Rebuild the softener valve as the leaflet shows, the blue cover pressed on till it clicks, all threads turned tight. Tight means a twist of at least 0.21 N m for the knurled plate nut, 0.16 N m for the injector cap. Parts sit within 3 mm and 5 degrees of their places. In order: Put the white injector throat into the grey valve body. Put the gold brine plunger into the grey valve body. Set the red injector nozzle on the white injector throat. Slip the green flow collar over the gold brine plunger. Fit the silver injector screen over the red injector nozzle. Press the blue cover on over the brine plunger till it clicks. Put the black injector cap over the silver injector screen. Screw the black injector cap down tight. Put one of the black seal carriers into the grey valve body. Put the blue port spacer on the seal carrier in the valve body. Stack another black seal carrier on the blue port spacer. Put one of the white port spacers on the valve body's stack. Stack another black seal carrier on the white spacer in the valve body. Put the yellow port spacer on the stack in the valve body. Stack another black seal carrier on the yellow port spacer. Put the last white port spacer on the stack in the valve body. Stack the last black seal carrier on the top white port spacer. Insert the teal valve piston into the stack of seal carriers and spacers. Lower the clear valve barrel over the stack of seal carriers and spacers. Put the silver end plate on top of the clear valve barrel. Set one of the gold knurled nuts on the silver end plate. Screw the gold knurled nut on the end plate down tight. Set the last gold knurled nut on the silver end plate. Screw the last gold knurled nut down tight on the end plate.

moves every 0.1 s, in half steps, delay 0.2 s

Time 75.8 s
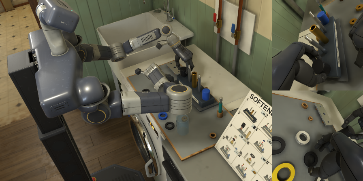C540 R505736525500600500548500588051t515514625i524580625m506580625r490540566l479539559e514667428 L535721546500600501431500573037t517480624i524427625m506427625r490460563l479461557e446695569

L497498496
Li500499500m500499500r500500501l500500501
Lt499501500r500500502l500500502
L499500497
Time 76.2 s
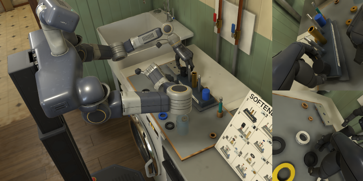C540 R504736525500600500548500588051t515514625i524580625m506580625r490540566l479539559e514667428 L535721546501600500434500575044t516482624i524424625m506423625r490460563l479461557e447693569

L497500496
Lr500500501
hold
hold
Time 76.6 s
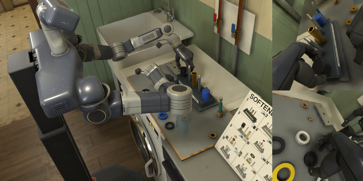C540 R505736525500600500548500588051t515514625i524580625m506580625r490540566l479539559e514667428 L535722546500600500433500575045t515483624i524424625m506423625r490460565l478461559e447694568

L498500499500462500500
L496500500500424500500
L494498499500410500500e464530504
L496496498500408500500
L500498496500408500500
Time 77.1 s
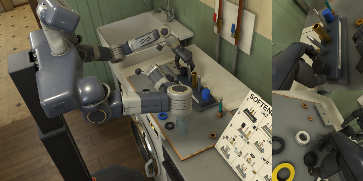C540 R505736525500600500548500588051t515514625i524580625m506580625r490540566l479539559e514667428 L535722546500600500416500554045t515483624i524424625m506423625r490460566l478461559e443698569

L500500496500408500500
L499498497500406500500
L499498497500406500500t500496500i500504500m500504500
L499498497500408500500t500495500i500505500m500505500e551486463
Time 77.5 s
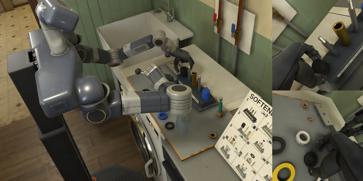C540 R504736525500600500548500588051t515514625i524580625m506580625r490540566l479539559e514667428 L535722546500600500401500488045t515483624i524424625m506423625r490460566l478461559e441702566

L499498497502414501500t500495500i500505500m500505500
L498498499502446501500t500495500i500501500m500501500
L496500498500480500500t500500499i500501500m500501500
Lt500494499i500504499m500504499r500500499
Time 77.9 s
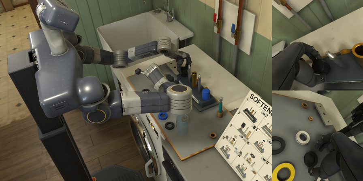C540 R505736525500600500548500588051t515514625i524580625m506580625r490540566l479539559e514667428 L535721546500600500430500429037t515479625i524427626m506427626r490460566l478461559e451700559

L496500500500508500500t501488498i499507499m500508498r500500497l501500497
L498500499500542500500t501483496i499510498m500510497
L498500499499576502500r500500497
L496500500500594500500t501483496i499510498m500510497r500500497l501500498e452506545
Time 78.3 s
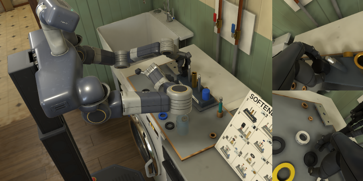C540 R505736525500600500548500588051t515514625i524580625m506580625r490540566l479539559e514667428 L535722546501600500435500424035t515477624i524428625m506427626r490460565l479461559e452700557

L496500498500598500500t499485497i499509498m500508498r500500497l500500498
L496500498500598500500t498484496i499510498m500508498r500500497l500500498
L497498496500592500500t495484496i499511498r500500497l500500498
L498498495499558497500i499512498l500499498
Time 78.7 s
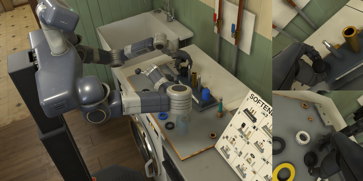C540 R504736525500600500548500588051t515514625i524580625m506580625r490540566l479539559e514667428 L535722546500600500403500477034t519477624i524427626m506429625r490460561l479461555e442702566

L497498492498522499500t493485496r500499498l500499498
L497498492
Lt490484496r499499498l500499498
L497498496500500500500
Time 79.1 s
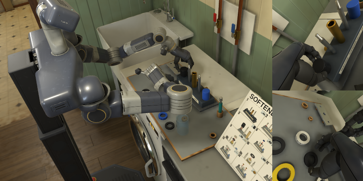C540 R505736525500600500548500588051t515514625i524580625m506580625r490540566l479539559e514667428 L535722547501600500402501520032t521476624i523427626m505431625r491460558l479460553e440701569

Lt489484496r499499499l500499499
hold
Lt488484495i500512497m502506498r500498499
L498498499500500500500
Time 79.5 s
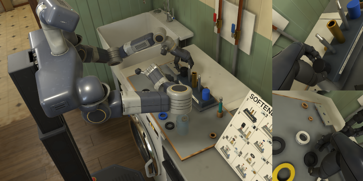C540 R505736525500600500548500588051t515514625i524580625m506580625r490540566l479539559e514667428 L535722547500600500402500519032t520476624i523427626m505431625r490459556l478459551e440701569

hold
hold
L497498496
Lt492485496i499510498m501505498
Lt495493498i499505499m501502499
